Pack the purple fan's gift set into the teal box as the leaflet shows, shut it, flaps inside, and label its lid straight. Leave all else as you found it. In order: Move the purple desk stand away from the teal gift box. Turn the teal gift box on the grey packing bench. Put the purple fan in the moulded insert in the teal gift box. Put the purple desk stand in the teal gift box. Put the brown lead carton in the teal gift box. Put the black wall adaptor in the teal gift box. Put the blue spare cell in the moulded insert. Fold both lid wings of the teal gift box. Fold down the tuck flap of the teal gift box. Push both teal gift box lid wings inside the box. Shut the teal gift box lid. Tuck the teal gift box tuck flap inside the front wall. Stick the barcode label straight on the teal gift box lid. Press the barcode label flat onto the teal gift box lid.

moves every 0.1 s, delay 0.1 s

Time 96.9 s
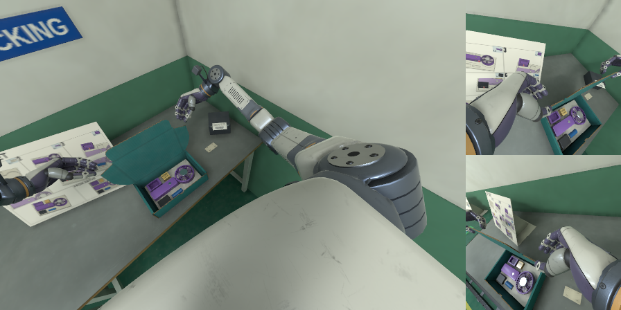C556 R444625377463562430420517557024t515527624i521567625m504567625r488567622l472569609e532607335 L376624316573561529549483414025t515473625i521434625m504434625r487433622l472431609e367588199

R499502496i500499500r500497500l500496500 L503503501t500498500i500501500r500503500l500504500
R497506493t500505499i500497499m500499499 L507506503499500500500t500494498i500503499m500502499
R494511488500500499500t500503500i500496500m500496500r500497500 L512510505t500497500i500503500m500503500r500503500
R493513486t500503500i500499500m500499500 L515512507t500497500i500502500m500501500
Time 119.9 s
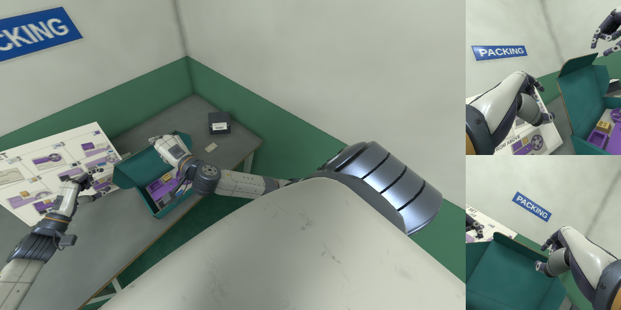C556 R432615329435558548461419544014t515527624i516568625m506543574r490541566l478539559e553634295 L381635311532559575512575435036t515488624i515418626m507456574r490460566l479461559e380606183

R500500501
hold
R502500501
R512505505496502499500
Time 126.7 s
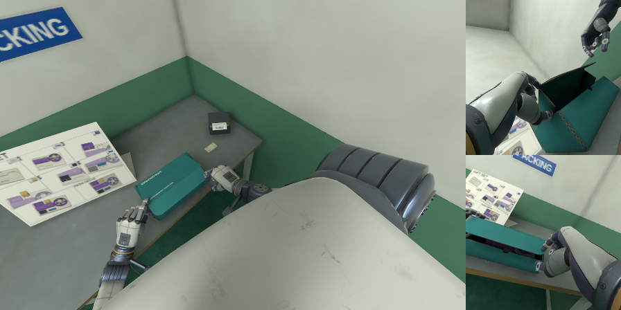C556 R471650313444580520452449571013t515527624i515567625m506543574r490541566l478539559e593618274 L415658295515529594479594475029t513481624i515418625m507456569r490459561l478460555e421632175

R464504467512500508500e463519435 Li500502500m500500502
R468504471512500507500e464512441 Lm500500502
R468505472512499507500e470509465 Li500501500r500500501l501501501
R467506471512498507500e476512494
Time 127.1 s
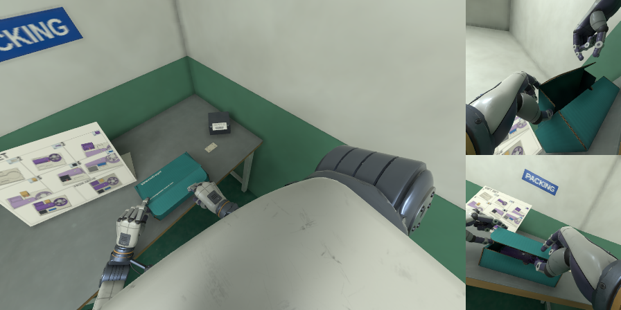C556 R456651301437570533457433561013t515527624i515567625m506543574r490541566l478539559e578626250 L415658295515529594479594475029t514481624i515418625m507456571r490459563l478460557e421632175

R469504473512498508500e480513514 Lm500500501r500500501
R475502478510499507500e483512516 Ll500500501
R483501485507499505500
hold
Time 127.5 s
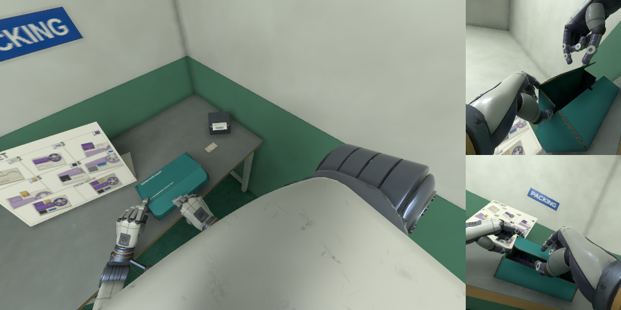C556 R445652291430559541463421550013t515527624i515567625m506543574r490541566l478539559e570631250 L415658294515529594479594474029t514480624i515417626m507456572r490459564l479461558e421632175

R498501499
Lt501505500
hold
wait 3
R497505504
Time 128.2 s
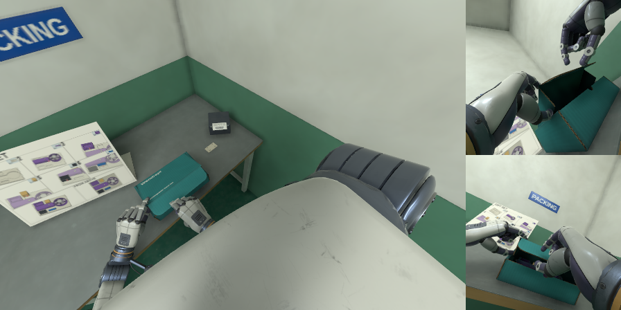C556 R444652290429557542464420548013t515527624i515567625m506543574r490541566l478539559e568632252 L415658294515529594479594474029t514481624i515417626m507456572r490459564l478461558e421632175

R495510507500499499500
R493513509
R493513508500499500500
R492513508
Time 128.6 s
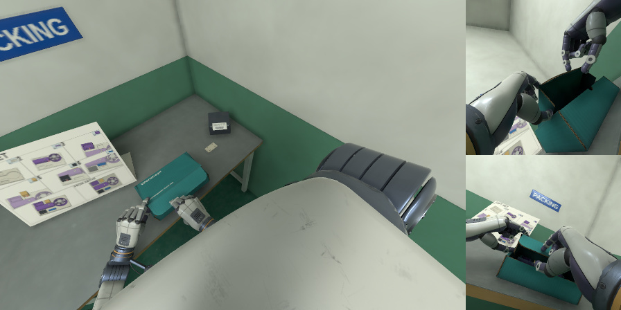C556 R442656293429558541463420548013t515527624i515567625m506543574r490541566l478539559e567633254 L415658294515529594479594475029t513481624i515417626m507456572r490459564l478461558e421632175

R492513509i500501500
R490511511
R489509512i500502501
R488506512
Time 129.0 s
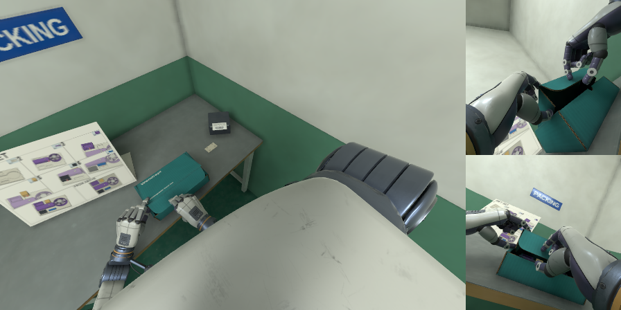C556 R439660296429557541463420547013t515527624i515565624m506543574r490541566l478539559e563635259 L415658295515529594479594475029t513481624i515418626m507456572r490459564l478461558e421632176

R489504512
R491503509i500505501
hold
Ri499507501
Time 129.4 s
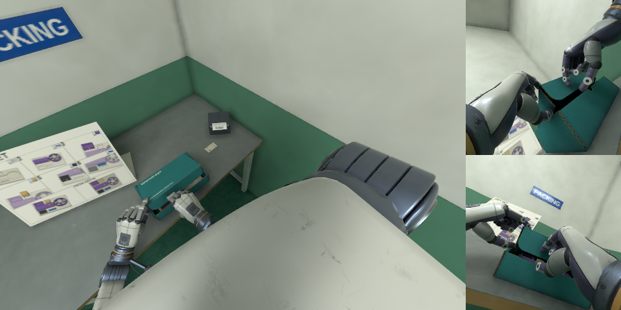C556 R436662299429557541463420547012t515527624i516564625m506543574r490541566l478539559e560636262 L415658295515529594479594475029t513481624i515418626m507456572r490459564l478461558e421632176

hold
Ri499507502
R498501502i499507502 L500502500498500501500
R498504501i499508502 L502502498495499503500
